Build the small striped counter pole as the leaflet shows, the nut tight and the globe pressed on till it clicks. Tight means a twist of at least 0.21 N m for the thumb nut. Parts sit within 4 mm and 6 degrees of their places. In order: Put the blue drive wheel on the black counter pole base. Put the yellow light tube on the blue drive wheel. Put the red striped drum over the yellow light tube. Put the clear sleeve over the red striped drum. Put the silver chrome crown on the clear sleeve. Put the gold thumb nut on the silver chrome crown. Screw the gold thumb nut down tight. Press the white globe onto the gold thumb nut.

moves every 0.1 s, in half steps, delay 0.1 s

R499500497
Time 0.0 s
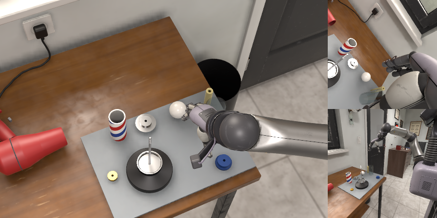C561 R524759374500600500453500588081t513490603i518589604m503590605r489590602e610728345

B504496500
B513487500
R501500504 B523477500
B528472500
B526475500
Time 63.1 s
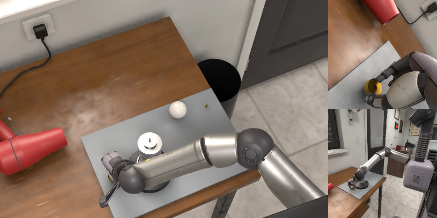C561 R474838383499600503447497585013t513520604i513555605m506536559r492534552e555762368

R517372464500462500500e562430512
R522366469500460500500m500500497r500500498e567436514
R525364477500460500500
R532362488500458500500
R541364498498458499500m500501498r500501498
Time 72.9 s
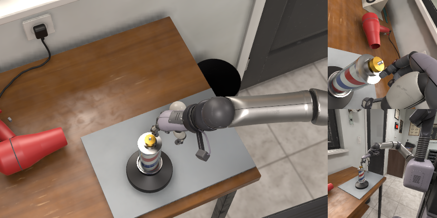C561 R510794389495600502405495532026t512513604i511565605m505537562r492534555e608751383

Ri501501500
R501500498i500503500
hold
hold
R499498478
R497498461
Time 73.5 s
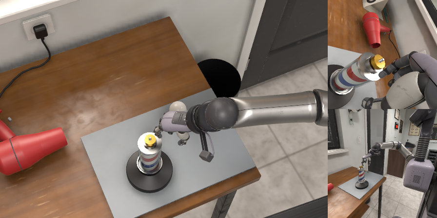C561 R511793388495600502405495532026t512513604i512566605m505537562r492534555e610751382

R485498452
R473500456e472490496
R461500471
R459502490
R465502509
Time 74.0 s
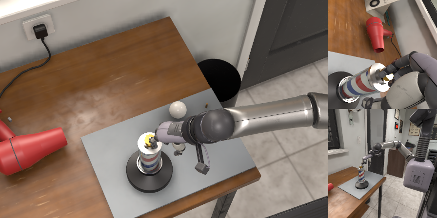C561 R507793381495600502405495532026t512513604i512566605m505537562r492534555e606749381

R477502522
R489502530
R500500536
R509502539i498503500
R520502539i498502500
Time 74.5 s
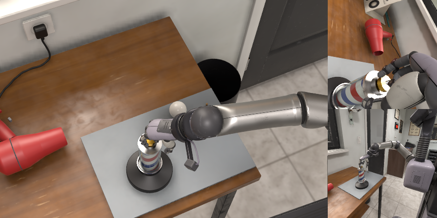C561 R503794383495600501405495531025t512513604i514564605m505537562r492534555e602749382

R528500529i498498500
R534498512i498491500
R535496498i499489500
R535496485i500488500e533506501
R527496472i502489499
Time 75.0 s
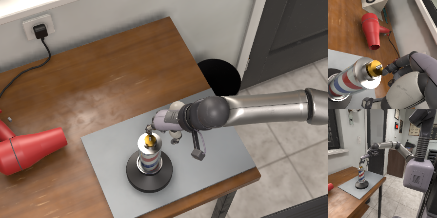C561 R507794389495600502405495532029t512513604i510572605m505537562r492534555e607751383

R515498459
R493498455i501501500
R475500457i500504501
R461500471
R459500490
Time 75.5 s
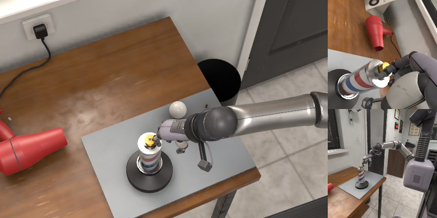C561 R509793382495600502405495532025t512513604i513564605m505537562r492534555e608749382

R465500509i500501500
R477502524
R489502530
R500502536
R509502539
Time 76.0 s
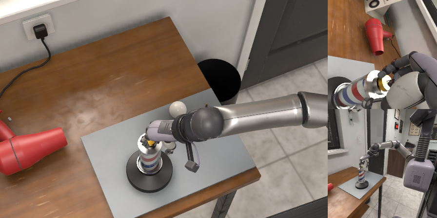C561 R503794382495600502405495531025t512513604i514564605m505537562r492534555e602749382

R518502538i498500500
R528500527e525514507
R534498512i498491499
R536496496i499489499
R535496485i500488499
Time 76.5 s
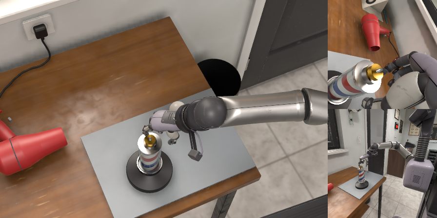C561 R505794389495600502405495531030t512513604i512574605m505537562r492534555e605751383

R528496470i501490500
R515498459i501495500
R495498456i501502501
R474500459
R461500471i500503500
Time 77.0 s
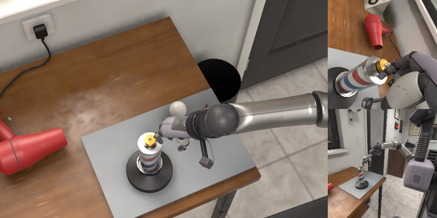C561 R511794384495600502405495532024t512513604i512562605m505537562r492534555e610750382

R457500489i500502500
R465502509
R477502524
R489500530e493516508
R500500534
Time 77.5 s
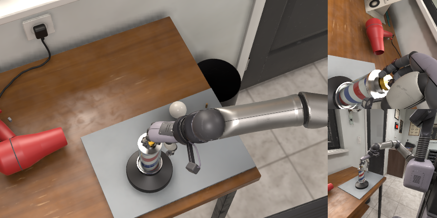C561 R503794382495600502405495531025t512513604i513565605m505537562r492534555e602748382

R510500538
R520500539
R528500527
R534500512i498491500
R537498496i499489500
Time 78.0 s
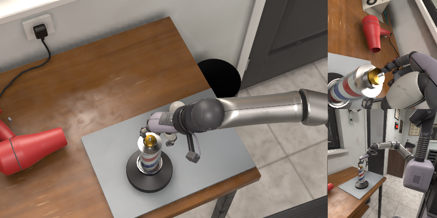C561 R504794388495600502405495531030t512513604i513575605m505537562r492534555e604751383

R535496485i500488500
R527496472i501488499
R514496460i501494499
R493498455i501501500
R475500457i501504501e474490497
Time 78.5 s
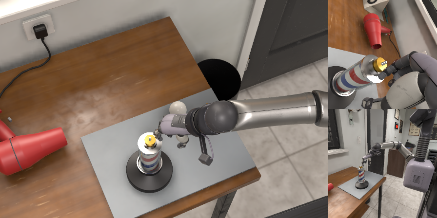C561 R511794385495600502405495532024t512513604i512562605m505537562r492534555e610750382

R461500471
R459502490
R465502509i500501500
R477502524
R489502530
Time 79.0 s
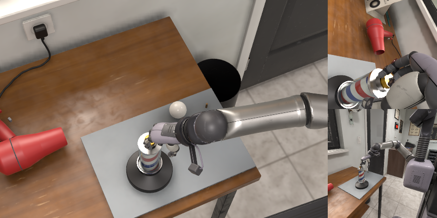C561 R504794381495600502405495532026t512513604i513566605m505537562r492534555e603749382

R500500534
R510500538i498502500
R518500538
R528500529
R534500512i498491499
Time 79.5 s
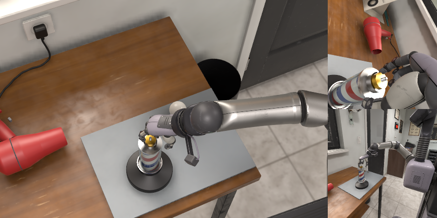C561 R503794386495600502405495531029t512513604i515572606m505537562r492534555e603750383

R539496499i499489499
R538496490i500489500
R527496490i501490500
Ri501498500
Ri501502500
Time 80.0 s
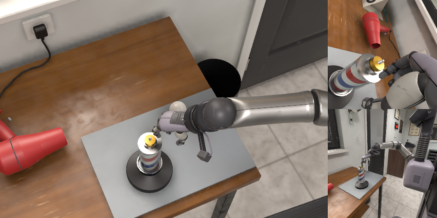C561 R510794388495600502405495532025t512513604i512564605m505537562r492534555e610751382

hold
hold
Ri500501500
R500498487e501504503
R503498469
R495498456
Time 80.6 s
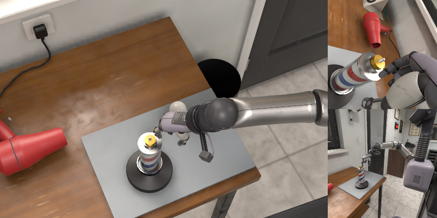C561 R511794388495600502405495532026t512513604i513566605m505537562r492534555e610751382

R477498451
R459498460
R447500477
R450500497
R462502518
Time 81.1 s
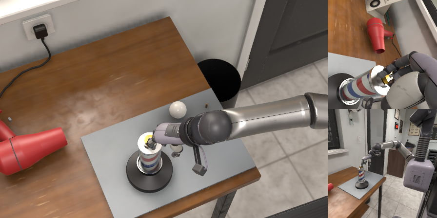C561 R507794380495600502405495532026t512513604i513566605m505537562r492534555e605748381

R479500529e482516508
R499500533
R514500533
R523500532
R528500529i499498500
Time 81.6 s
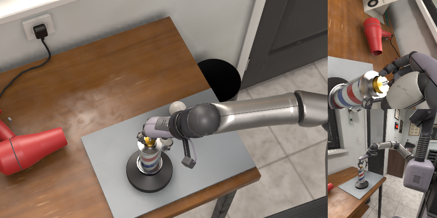C561 R501794385495600502405495531027t512513604i514568605m505537562r492534555e601750383

R534500525i499494500
R538498512i499491500
R540498495i499489500
R534496476i500490500
R523496459i501494500
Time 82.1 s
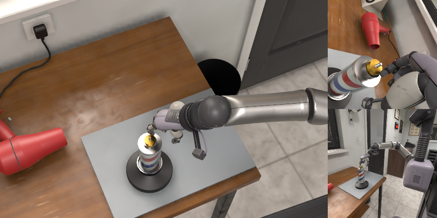C561 R507794390495600502405495532028t512513604i512569605m505537562r492534555e607751383

R504496453i501501500
R481498451i500503500e480488495
R461500461i500504500
R449500477
R449502499
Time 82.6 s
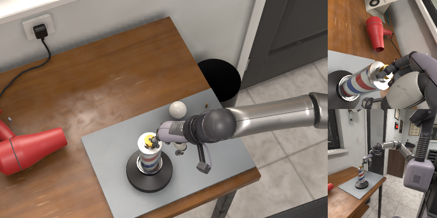C561 R509794382495600502405495532025t512513604i513565605m505537562r492534555e607749382

R460502517
R479502529
R497500531
R512500532
R518498532
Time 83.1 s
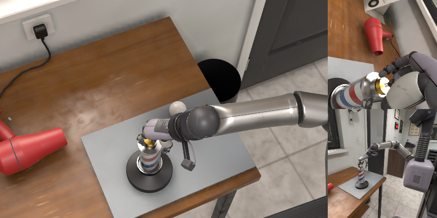C561 R501794384495600501405495532026t512513604i513566605m505537562r492534555e600749382

R523500536
R528500535i498495500
R524498528i499492500e521514507
Ri500492500
Ri500498500
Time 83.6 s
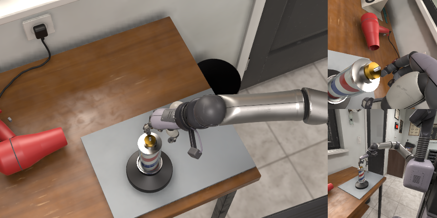C561 R505794390495600502405495532027t512513604i512569605m505537562r492534555e605751383

Ri500501500
hold
hold
R486498497t500501500i500498500
R470498496t501506499i501494499m500500499r500500499
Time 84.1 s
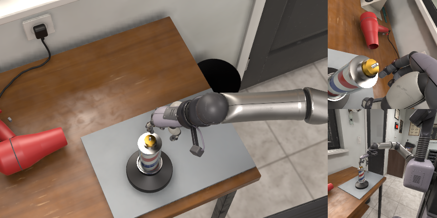C561 R506794391495600502405495532026t512513604i512566605m505537562r492534555e605752384

R461500490500502500500t500503500i500497500m500500501r500499500
R462500486500504500500t500503500i500497500m500500501
R473500482500506500500t500506499i500494499m500500499r500500499
R483498481500508500500t500501500i500498500m500500499r500501500
R491498484i500502500m500500501
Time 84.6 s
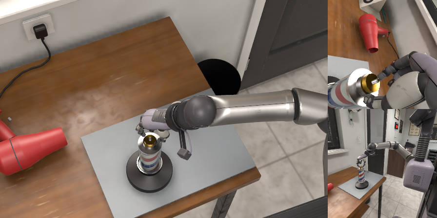C561 R499794389495600501406495534016t513519604i513559605m505537562r492534555e599751383

Ri500503501m500500501r500500501
hold
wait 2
R501498498502502501500
R501498498502504501500t500504501i500495500
Ri500494500
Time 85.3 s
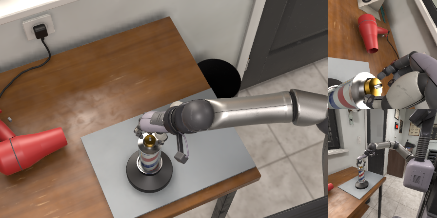C561 R498794388495600502407495536019t513517604i513562606m505536562r492534556e598749382

Rt500505500i500494500
Rt500501500i500494500
Rt501508498i501492498
Rt502522493i503479492m500500498r500500498
Rt504534485i506469484m500500497
Rt504536483i506467482r500500497
Rt504536483m500500497
Rr500500498
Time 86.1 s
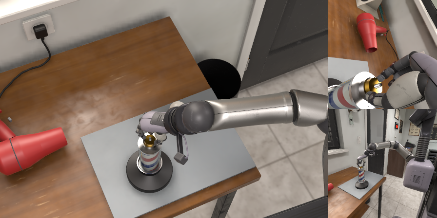C561 R499794388495600502407495537011t513522604i513555605m505537560r492534553e598749382

Ri506467482m500500497r500500498
Rr500500498
hold
R499498497500504500500m500500498r500500498
R499498497500508500500
R499498497500516500500
R499498497500520500500m500501498r500501498
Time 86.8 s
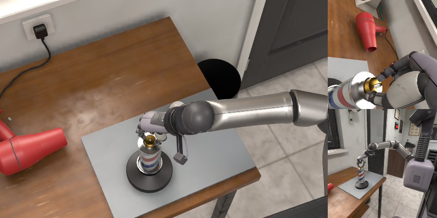C561 R499794388495600502408495539011t513522605i513555605m505537555r492534550e598749381

R499498497500524500500e492490493
R499498497500524500500
R501498498500526500500
R500498500500526500500m500500499r500501499
R500498500500526500500
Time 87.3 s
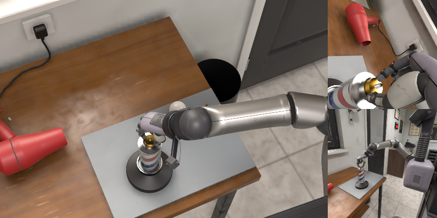C561 R499794388496600503415495552011t510523604i514555605m505538553r492535547e596746380

R500498500502526501500
R500498500502526501500t510535483
R500498500500526500500
R500498500500526500500
R500498500500526500500
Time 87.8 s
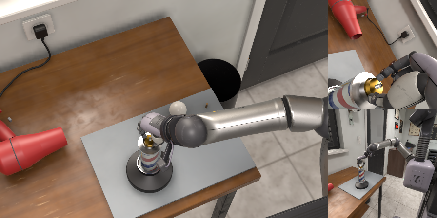C561 R499794388496600504427495569011t508523604i514555605m505538552r492536547e593742377

R500498500500526500500t511536483
R500498500500526500500
R501498498501526498500e481492489
R501498498501526498500
R501498498500526500500t511536483i505467483
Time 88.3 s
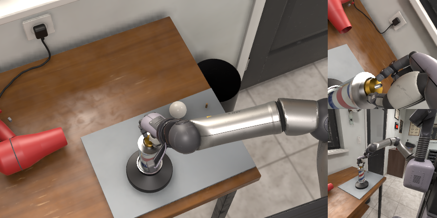C561 R499794388497600504441495581011t509522604i514555605m505538552r492536547e589740374

R501498498500526500500
R501498498502526501500t512536482
R501498498502526501500
R501498498500528500500
R501498498500528500500
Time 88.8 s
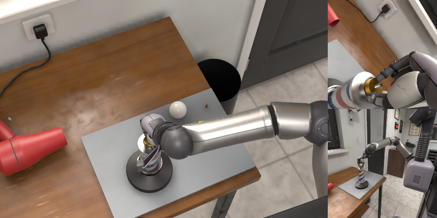C561 R499794388498600505456495590011t510522604i514555605m505538552r492536547e585738371

R500498500500526500500
R501498498500524500500e480500491
R501498498500518500500
hold
Rt512536482i506467483
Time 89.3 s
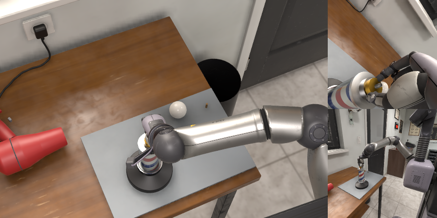C561 R499794388499600505474495596011t510523604i514555605m505538552r492536547e581737369

hold
hold
hold
R501498498500512500500
R501498498500520500500
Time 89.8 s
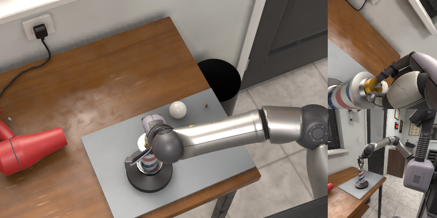C561 R499794388499600505475495597011t511522604i513555605m505538552r492536547e580737369

hold
hold
R501498498500506500500
hold
Rt513536482i507468484
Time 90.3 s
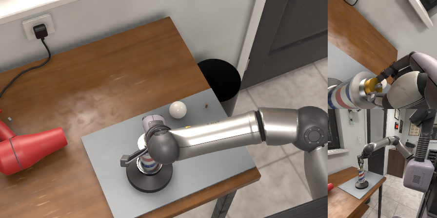C561 R499794388499600505483495598011t511522604i513555605m505538552r492536547e578737367

hold
R501498498502506501500
R501498498502516501500
R501498498500520500500
hold
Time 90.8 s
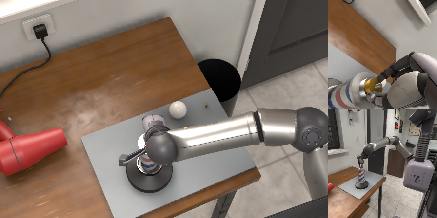C561 R499794388499600505488495599011t511522604i512555605m505538552r492536547e577737367

hold
hold
hold
R503498499503508499500
R503498499503514499500t515537481i507468484
hold
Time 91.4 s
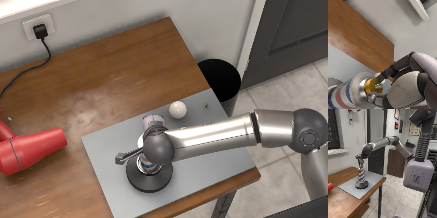C561 R499794388500600505492495600011t510522604i512555605m505538552r492536547e576737366

R503498499500510500500
hold
hold
hold
Rt511532485i505472487
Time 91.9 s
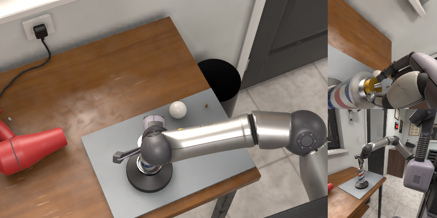C561 R499794388500600505497495600011t511522604i513555605m505538552r492536547e574737365

Rt511528489i503478492m500499503
Rt509511498i501496500m499499520r500500502
Rt505490502i503520502m499518544r500499504
Rt500473500i504526500m498540547r500497506
Rt499469498i504524499m500547531r500498506
Ri504515498m501533510r500500505
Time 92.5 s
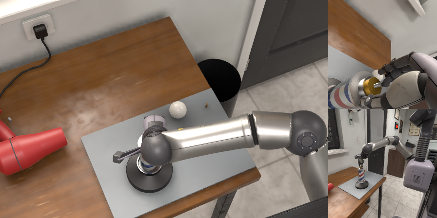C561 R499794388500600505498495600036t515512606i516572608m504551596r492534550e574737365

R499498497i503509498m502518500
Ri502505498m501510499
Rr500500501
hold
hold
hold
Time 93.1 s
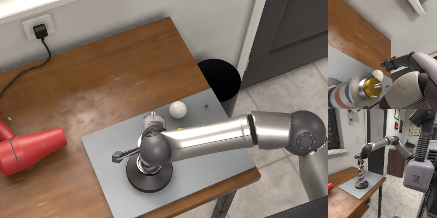C561 R499794388500600505498495600081t513490603i520585606m505589605r492534556e574737365

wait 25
R501480498e505500504
R503462503500498500500t500508501i500498500m500495500
R513448522500490500500t500509501i500492500m500488500
R524448545498480499500
R538480573498472499500t500505500i500498499m500495500
R545522593498468499500i500500499m500498500
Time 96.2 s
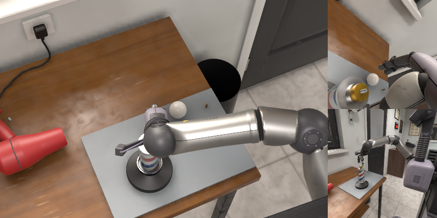C561 R500787391500600505494495600068t513498604i520577606m505580605r492534556e578736366

R550560599496466499500t500505501i500501500m500497500r500500499e574542561
R550578599496466499500t500501500i500499500m500499500e571552562
R548590592496466501500e566558558
R547594589497466501500e561560549
R544596584498466499500r500500501e553562542
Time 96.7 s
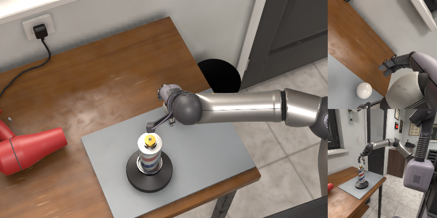C561 R510797411500600502470498595063t513502605i520578606m505577605r492534555e593744378

R541596581498466499500e546564538
R536586570498470499500e536558530
R532574558500476500500e527552525
R523556542500482500500
R515538529
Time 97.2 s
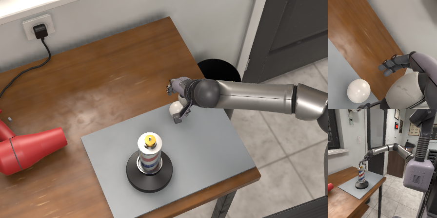C561 R519817428500600500448500586063t513501604i520577606m505577605r492534556e602756385

R508520513
R502508505
hold
hold
hold
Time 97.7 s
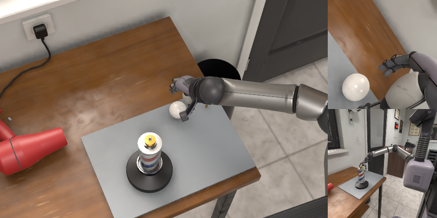C561 R521822432500600500445500583063t513501604i520577606m505577605r492534556e603760387

hold
hold
R497496497
R497496497500498500500
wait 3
R494512500
R487524502
R485536501
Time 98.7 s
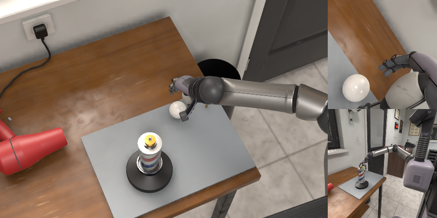C561 R520822432500600500444500583063t513501604i520577606m505577605r492534556e602760387

R487540502
R494542500
R498544499t500505500i500497500m500496500
R499538497m500495500
R499530497t500505500i500497500m500495500
